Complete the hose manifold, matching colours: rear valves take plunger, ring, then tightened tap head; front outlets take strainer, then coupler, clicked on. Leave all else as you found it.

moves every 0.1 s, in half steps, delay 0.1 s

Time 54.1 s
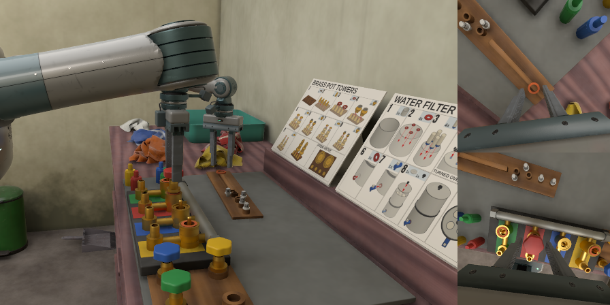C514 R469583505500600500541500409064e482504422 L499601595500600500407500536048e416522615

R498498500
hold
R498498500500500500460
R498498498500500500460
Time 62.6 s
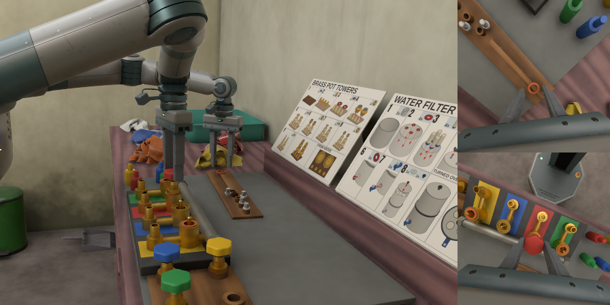C514 R469583506501600499468502595050e475484428 L499601595500600500407500536048e416522615

R498498500504652501500
R498498500504652501500e479458514
R498498500504650499500
R498498498502642498500
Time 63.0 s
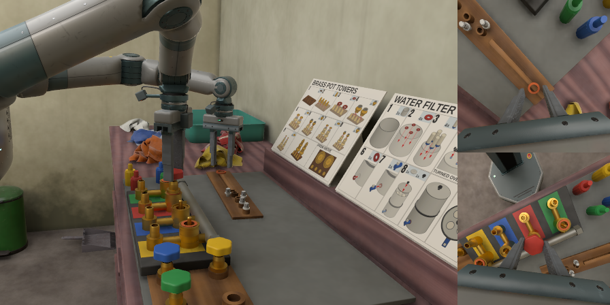C514 R469583506500600499549501587050e471477430 L499601595500600500407500536048e416522615

R498498498502604498500
R498498498502560498500
hold
hold
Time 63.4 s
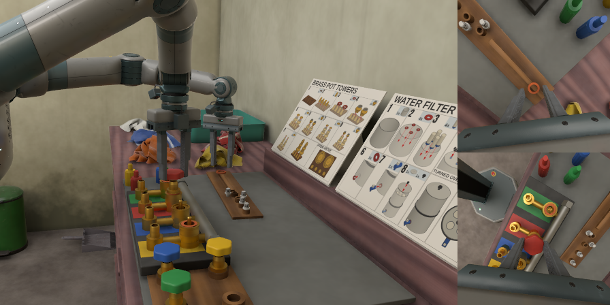C514 R469583506499600499582501557050e469473432 L499601595500600500407500536048e416522615

hold
hold
R498498500500464498514
R498498500502426498500
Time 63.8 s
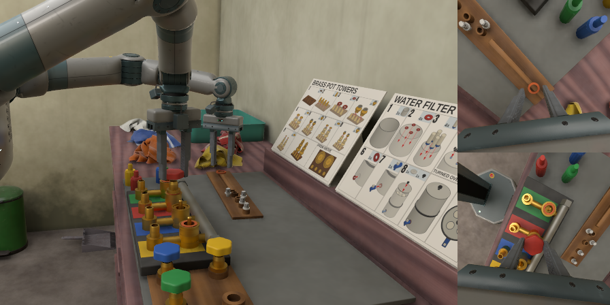C514 R469583506499600499581501559064e469473432 L499601595500600500407500536048e416522615

R498498498502390498500
R498498498502368500500
R498500498500356500500e527548481
R500500498500352500500
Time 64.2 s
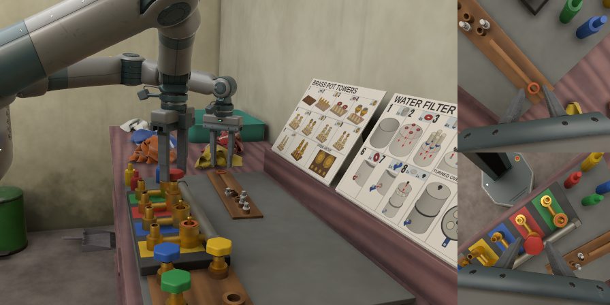C514 R469583506500600500527500596064e473480429 L499601595500600500407500536048e416522615

R498498498500350498500
R498498498500348498500
R498498498500348500500e520546486
R498498498500348500500
